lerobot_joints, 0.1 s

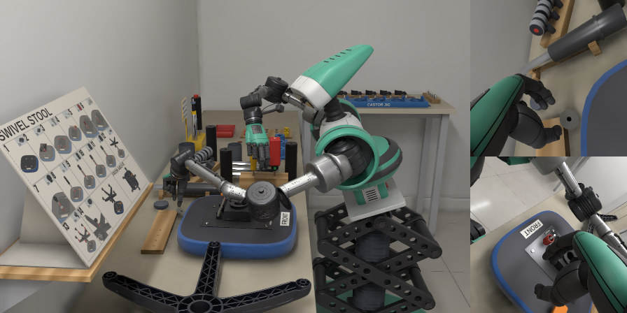R joints 133 36 -92 117 128 -59 -27, 376 45 196, -1 -2 -100, -26 97 -2, 41, tips 15 19 125, 24 74 125, 6 75 126, -10 40 66, -22 39 60. L joints 87 30 -58 77 81 -66 -33, 675 68 59, 11 -1 -99, -38 92 -5, 34, tips 15 -22 125, 24 -72 125, 6 -71 125, -10 -40 66, -21 -39 60. Torso joints 93. Base. Camera 292 1680 777, 10 -94 -32, -99 -10 -2
{"right_j1.pos": 132.7, "right_j2.pos": 35.8, "right_j3.pos": -91.8, "right_j4.pos": 117.3, "right_j5.pos": 127.7, "right_j6.pos": -59.4, "right_j7.pos": -27.4, "right_grip.pos": 42, "right_thumb_x.pos": 14.8, "right_thumb_y.pos": 18.9, "right_thumb_z.pos": 124.6, "right_index_x.pos": 23.8, "right_index_y.pos": 74.2, "right_index_z.pos": 125.2, "right_middle_x.pos": 6.0, "right_middle_y.pos": 74.7, "right_middle_z.pos": 125.7, "right_ring_x.pos": -10.0, "right_ring_y.pos": 39.8, "right_ring_z.pos": 65.8, "right_little_x.pos": -21.6, "right_little_y.pos": 38.7, "right_little_z.pos": 60.0, "left_j1.pos": 86.6, "left_j2.pos": 30.4, "left_j3.pos": -57.6, "left_j4.pos": 77.1, "left_j5.pos": 80.8, "left_j6.pos": -66.4, "left_j7.pos": -33.0, "left_grip.pos": 36, "left_thumb_x.pos": 14.8, "left_thumb_y.pos": -22.3, "left_thumb_z.pos": 124.5, "left_index_x.pos": 23.7, "left_index_y.pos": -71.7, "left_index_z.pos": 125.3, "left_middle_x.pos": 6.1, "left_middle_y.pos": -71.4, "left_middle_z.pos": 125.0, "left_ring_x.pos": -9.6, "left_ring_y.pos": -40.2, "left_ring_z.pos": 66.1, "left_little_x.pos": -20.9, "left_little_y.pos": -39.3, "left_little_z.pos": 59.6, "t1.pos": 92.8, "forward.pos": 0.0, "left.pos": 0.0, "turn_left.pos": 0.0}

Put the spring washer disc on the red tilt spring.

{"right_j1.pos": 132.7, "right_j2.pos": 35.8, "right_j3.pos": -91.8, "right_j4.pos": 117.4, "right_j5.pos": 127.7, "right_j6.pos": -59.3, "right_j7.pos": -27.4, "right_grip.pos": 42, "right_thumb_x.pos": 14.9, "right_thumb_y.pos": 18.7, "right_thumb_z.pos": 124.6, "right_index_x.pos": 23.8, "right_index_y.pos": 74.0, "right_index_z.pos": 125.2, "right_middle_x.pos": 5.9, "right_middle_y.pos": 74.8, "right_middle_z.pos": 125.6, "right_ring_x.pos": -10.1, "right_ring_y.pos": 40.3, "right_ring_z.pos": 65.9, "right_little_x.pos": -21.3, "right_little_y.pos": 38.6, "right_little_z.pos": 60.0, "left_j1.pos": 86.2, "left_j2.pos": 30.8, "left_j3.pos": -57.0, "left_j4.pos": 77.7, "left_j5.pos": 82.1, "left_j6.pos": -66.5, "left_j7.pos": -37.9, "left_grip.pos": 36, "left_thumb_x.pos": 14.6, "left_thumb_y.pos": -22.4, "left_thumb_z.pos": 124.5, "left_index_x.pos": 23.7, "left_index_y.pos": -71.7, "left_index_z.pos": 125.3, "left_middle_x.pos": 6.1, "left_middle_y.pos": -70.6, "left_middle_z.pos": 125.0, "left_ring_x.pos": -9.7, "left_ring_y.pos": -39.9, "left_ring_z.pos": 65.4, "left_little_x.pos": -20.7, "left_little_y.pos": -39.3, "left_little_z.pos": 59.6, "t1.pos": 92.8, "forward.pos": 0.0, "left.pos": 0.0, "turn_left.pos": 0.0}
